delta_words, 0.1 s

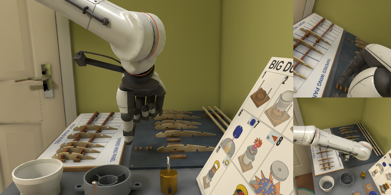R -50 223 656, -11 99 10, 12 -9 99, 8, tips 21 45 177, 22 87 178, 9 62 106, -14 57 93, -30 56 85. Base. Camera 288, -1 19 98, 100 3 0

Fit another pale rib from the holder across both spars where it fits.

R right 48 down 1 away 6 tipright 3 close 1t500500500i500500500m500499500r500500500l500500500
